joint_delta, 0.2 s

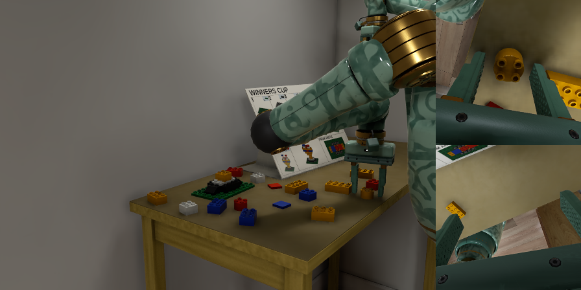R joints 123 49 -91 75 -134 141 153, 543 -361 1134, 0 0 -100, 0 -100 0, 110. L joints 69 16 -89 123 103 -124 82, 298 14 821, 0 0 -100, 91 41 0, 51. Torso joints 276. Base. Camera -269 876 1134, 80 -57 -19, -58 -81 -2

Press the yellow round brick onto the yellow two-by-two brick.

R500500500500500500500500 L498501499501496501500500 B500500500
